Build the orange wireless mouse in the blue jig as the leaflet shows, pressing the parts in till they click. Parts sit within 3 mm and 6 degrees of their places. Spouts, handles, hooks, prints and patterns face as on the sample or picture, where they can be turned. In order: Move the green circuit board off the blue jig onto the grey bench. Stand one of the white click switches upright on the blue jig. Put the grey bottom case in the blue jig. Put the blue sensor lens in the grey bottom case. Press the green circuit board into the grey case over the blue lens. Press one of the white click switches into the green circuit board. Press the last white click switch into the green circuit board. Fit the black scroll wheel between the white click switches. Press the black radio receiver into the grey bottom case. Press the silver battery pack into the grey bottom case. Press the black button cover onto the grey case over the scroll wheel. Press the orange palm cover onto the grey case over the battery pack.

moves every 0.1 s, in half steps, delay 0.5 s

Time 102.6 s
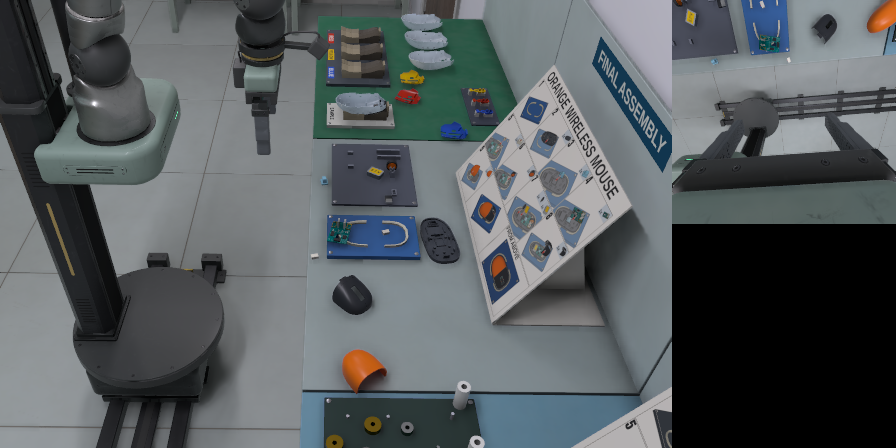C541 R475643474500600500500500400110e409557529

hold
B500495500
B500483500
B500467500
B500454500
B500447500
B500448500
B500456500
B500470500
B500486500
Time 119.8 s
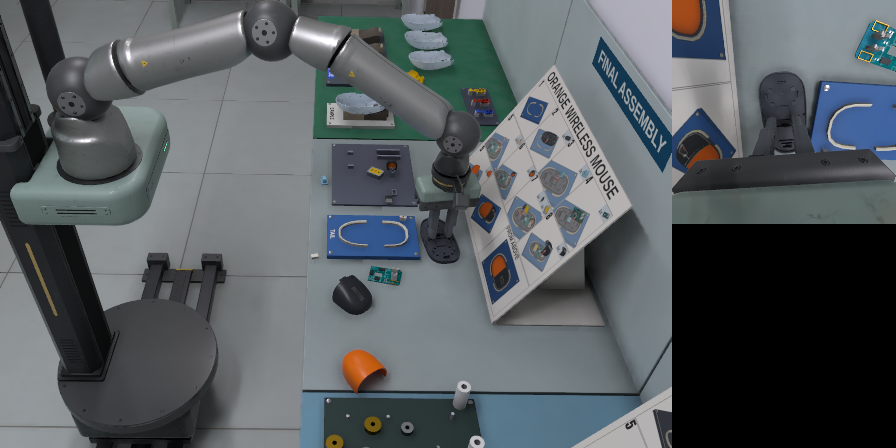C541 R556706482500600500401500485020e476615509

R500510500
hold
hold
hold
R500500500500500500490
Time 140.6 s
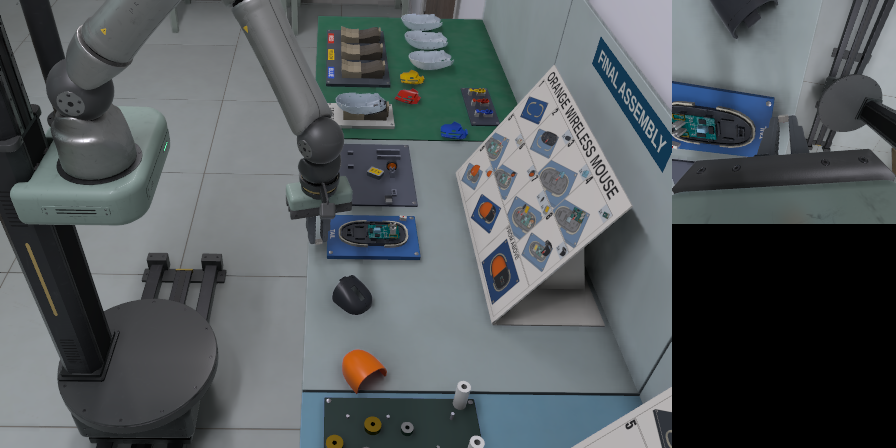C541 R497701475497599510403500474012e450577508

R521504542559500514500
R519506540557500513500
R516512535548500512500
R510518525533500508500
R508518514519500506500
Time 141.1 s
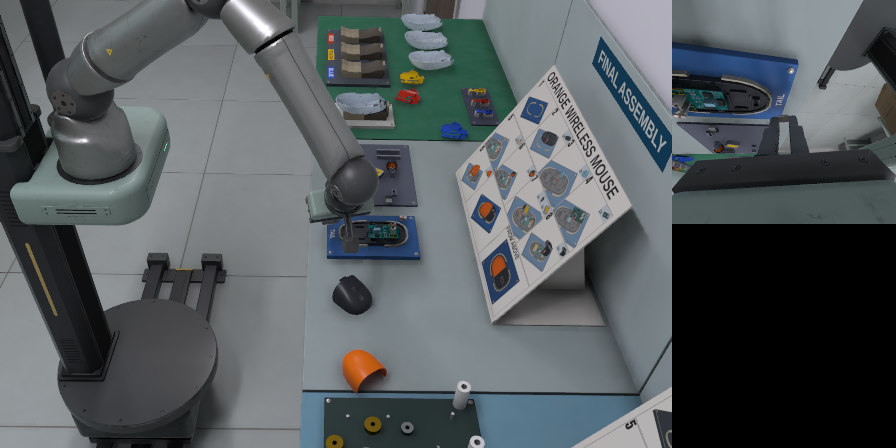C541 R503699486483579559403499474012e458589491

hold
hold
hold
R500508500
R500512500
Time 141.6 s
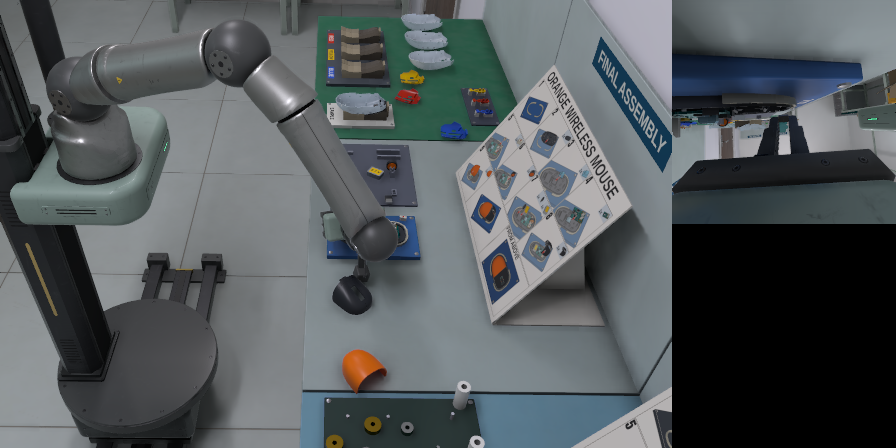C541 R507702495476545586404500473012e466610477

R500508500
R500504500
hold
hold
R500504500500502500508
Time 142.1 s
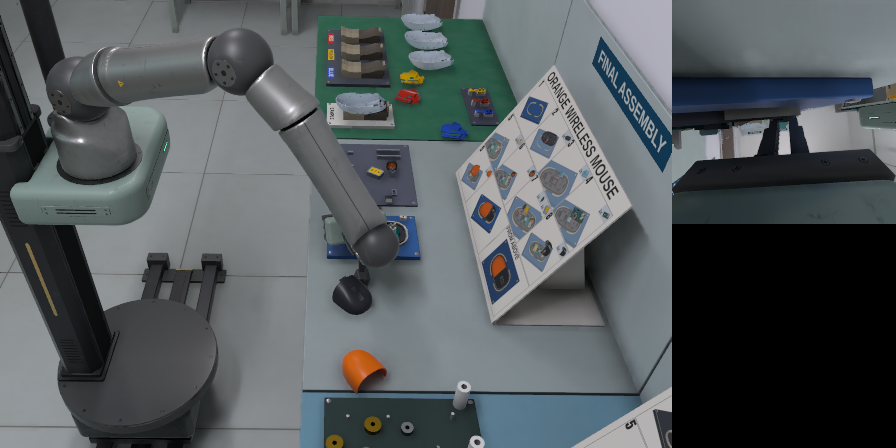C541 R507704495476544587404500473012e467613476

hold
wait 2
R500500500494500499500
R500498500485500496500
R500496497470500492500
R500498497455500488500
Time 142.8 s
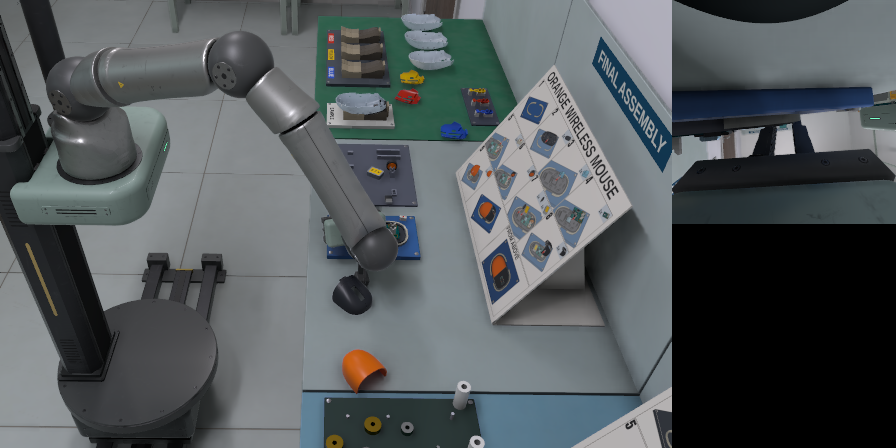C541 R507704495477543587403500474020e467614476

R500502497445500486500
R502504496439498485500
R504502495438498483500
R502500496438500483500
R501500494438500483500
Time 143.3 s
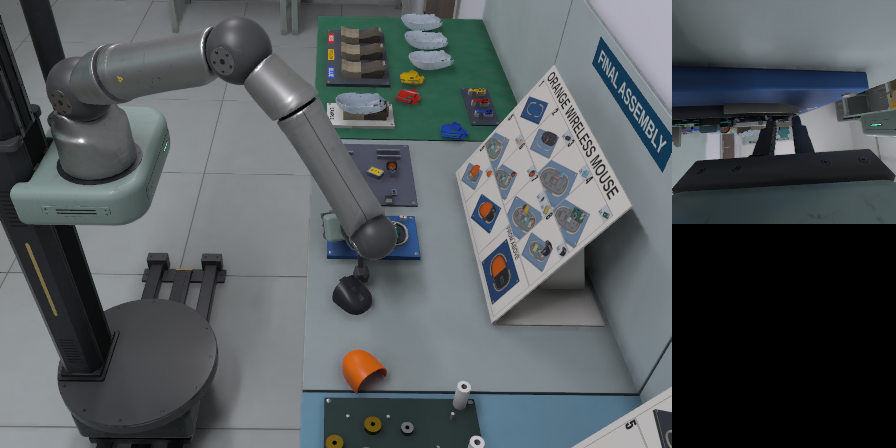C541 R507704495478554581403500474020e466607480

R502500496439500485500
R502500496449500488500
R503500498463500490500
R502500499479500495500
R500500500492500499500
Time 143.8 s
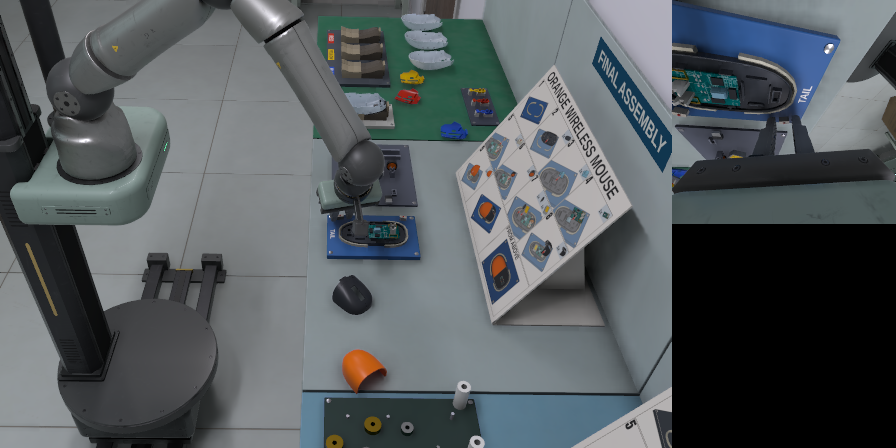C541 R507705494489591540403500474020e459586501

hold
hold
R500500500
R500502500
R499506498
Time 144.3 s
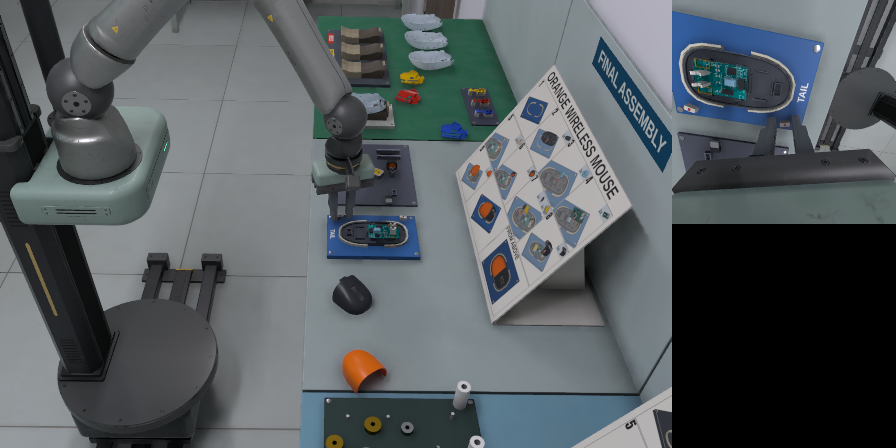C541 R508705493500600501403500474020e453580521

R499508498
hold
hold
hold
R500500500500500500488
hold
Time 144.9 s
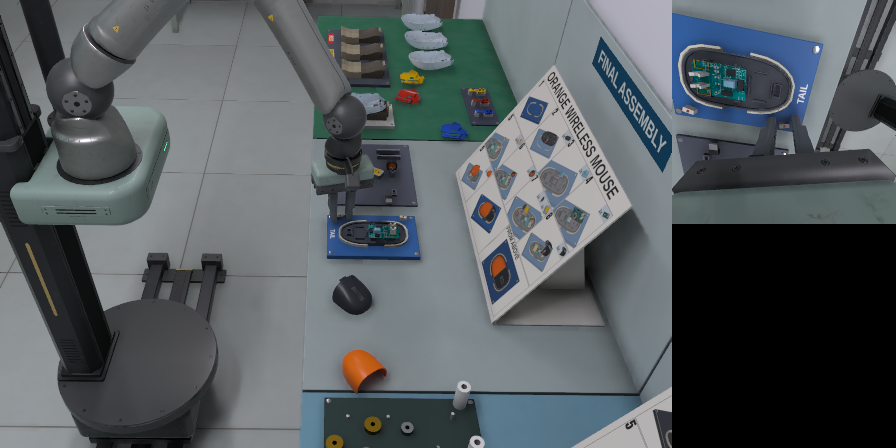C541 R508705493500600500403500474020e453580521

hold
hold
R501492502
R503480500e491494511
R514466492500504500500e491494509
R534458478500510500500
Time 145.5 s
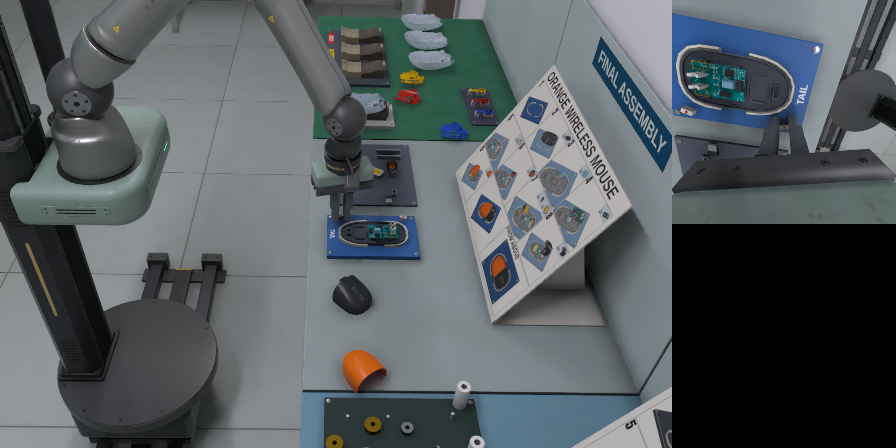C541 R508706493500600500403500474012e454580521

R553466467500516500500
R567484459500520500500
R574496456500522500500
R575500453500522500500
R563506461499520498500
R544514473499514498500
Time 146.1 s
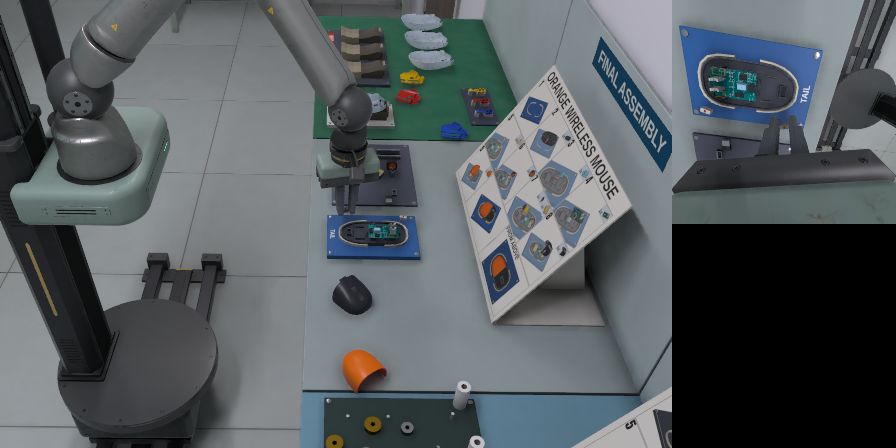C541 R511699491500600500403500477012e452579522

R524520485
R510524493500502500500
R502520499
R500510500
R498502501
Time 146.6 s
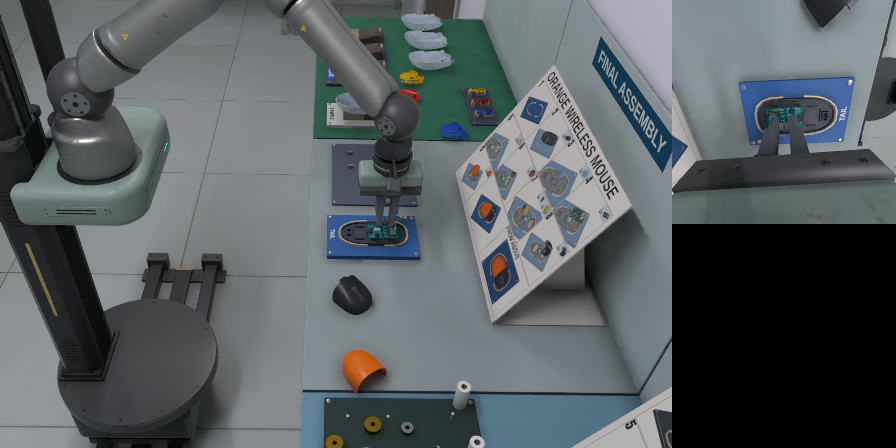C541 R530697480499600500400499497012e463591518

hold
hold
R500502500502500499500
R500504500
R500506500
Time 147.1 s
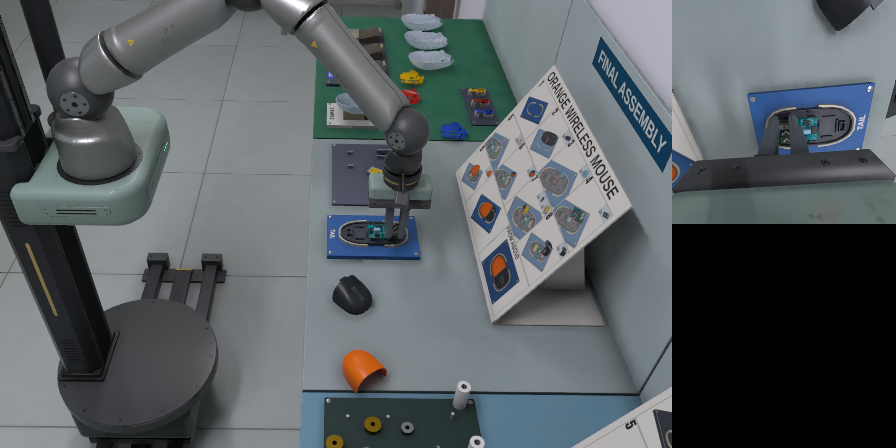C541 R533702477500600500400500500012e467596516

R500508500
R500512500
R500516500
R500520500
R500524500
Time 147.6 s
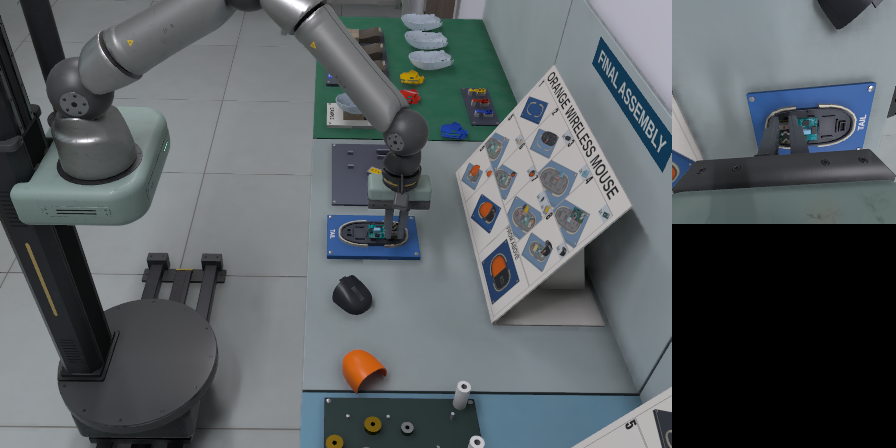C541 R533703478500600501400500500012e466596516

hold
hold
R498516501
R498508501
R498502501
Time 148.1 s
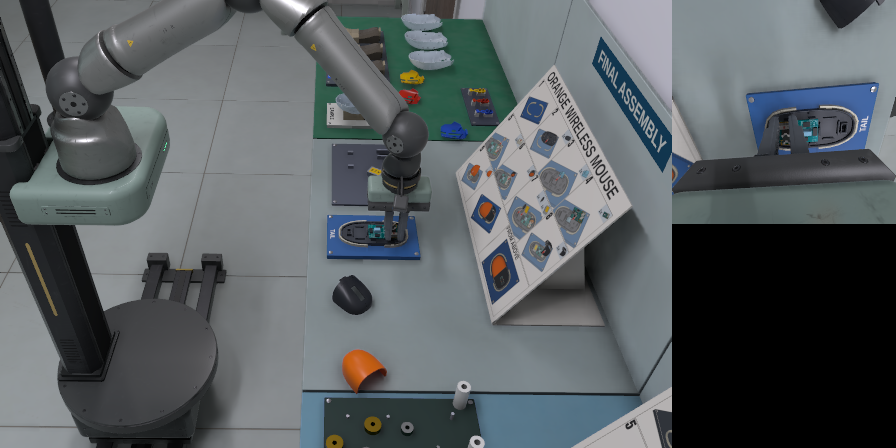C541 R533704478500600501400500500012e467597515

R500498500
R500496500
hold
hold
hold
